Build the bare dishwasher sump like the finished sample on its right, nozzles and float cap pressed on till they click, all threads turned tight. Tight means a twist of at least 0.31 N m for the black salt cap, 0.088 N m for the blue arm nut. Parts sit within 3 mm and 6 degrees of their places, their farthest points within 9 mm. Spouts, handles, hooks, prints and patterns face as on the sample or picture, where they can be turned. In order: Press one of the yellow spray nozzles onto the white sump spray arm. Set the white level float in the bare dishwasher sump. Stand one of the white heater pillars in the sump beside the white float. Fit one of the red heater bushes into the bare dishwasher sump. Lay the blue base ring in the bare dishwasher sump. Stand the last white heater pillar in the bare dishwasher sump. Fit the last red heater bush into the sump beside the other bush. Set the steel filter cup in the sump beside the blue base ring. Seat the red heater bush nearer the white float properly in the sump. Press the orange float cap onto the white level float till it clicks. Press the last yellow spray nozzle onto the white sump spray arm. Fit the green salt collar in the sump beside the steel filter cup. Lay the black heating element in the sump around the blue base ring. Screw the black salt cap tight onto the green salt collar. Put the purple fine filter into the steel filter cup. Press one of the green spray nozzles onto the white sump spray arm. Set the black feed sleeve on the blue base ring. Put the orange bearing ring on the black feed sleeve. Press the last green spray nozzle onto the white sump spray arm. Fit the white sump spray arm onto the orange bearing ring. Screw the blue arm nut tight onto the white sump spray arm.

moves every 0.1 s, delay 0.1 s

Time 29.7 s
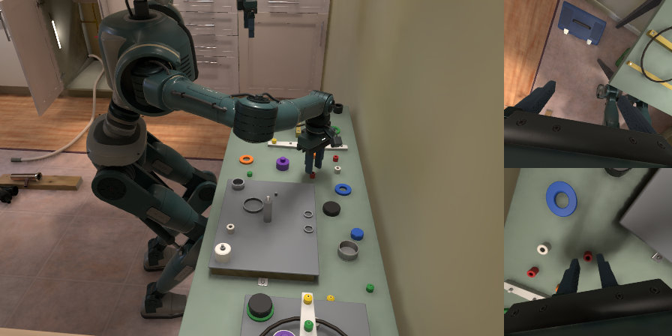C536 R544672493501600500425501434031e501597436 L496620651500600500515500401110e422567666

R500507500500501500500
R500505500
R500504500
R500503501
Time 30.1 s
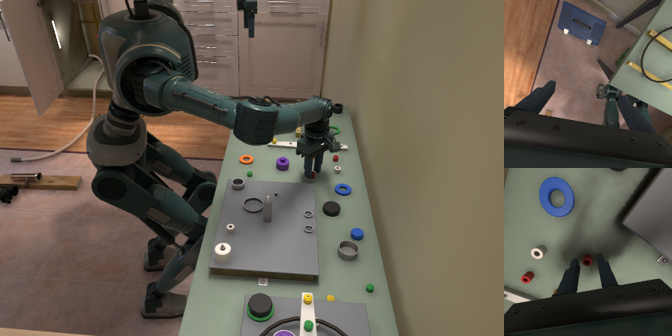C536 R544675493501600500424501435031e501599436 L496620651500600500515500401110e422567666

hold
R500500500
R500499499500500500476
hold
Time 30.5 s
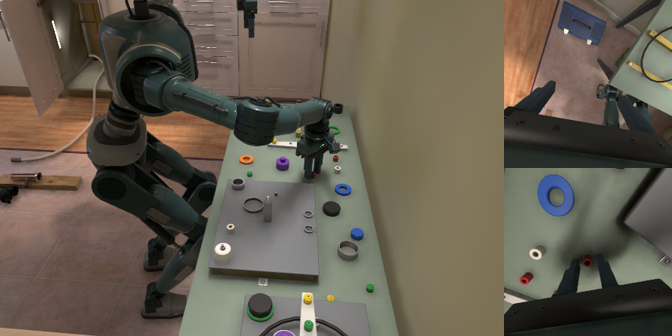C536 R544676493501600500424501435031e501599436 L496620651500600500515500401110e422567666

R500500500
hold
hold
hold
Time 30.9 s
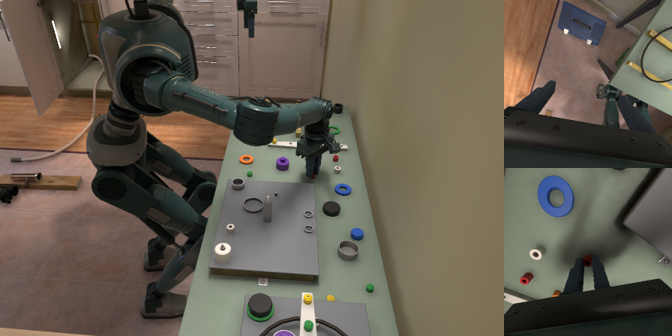C536 R544676493501600500424501435016e501599436 L496620651500600500515500401110e422567666

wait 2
R500494497
R499487492500501500500
R497477482
R495470473500502501500
R494470464
